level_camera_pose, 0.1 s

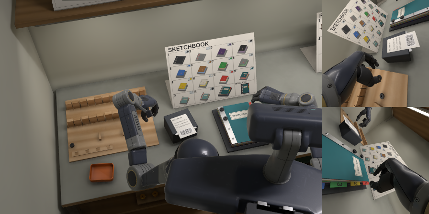R 376 1325 1096, -31 83 46, -86 -45 24, 9, tips 15 30 124, 15 64 126, 6 44 74, -10 40 66, -21 39 60. L -101 1308 1022, 1 100 0, -64 0 -77, 29, tips 15 -25 124, 24 -69 126, 6 -69 126, -10 -41 67, -21 -39 60. Base. Camera 1422, -3 77 63, 100 4 0
R594831524469583546414455524009t500500500i500500500m500500500r500500500l500500500 L475827505501600500436500423029t500500500i500500500m500500500r500500500l500500500 B500500500

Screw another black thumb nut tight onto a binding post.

L463828505500600501449500414029
